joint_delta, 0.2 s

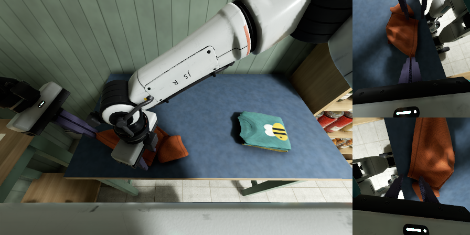R joints 111 -9 -112 102 -73 62 31, 293 91 49, -1 0 -100, 95 -32 0, 50. L joints 101 83 -105 121 -70 71 -67, 356 269 94, 0 -43 -90, -98 16 -7, 3. Torso joints 321. Base. Head 0 54. Camera 143 0 480, 58 0 -81, 0 -100 0

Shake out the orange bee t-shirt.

R492493489498488490507500 L500500500500500500499497
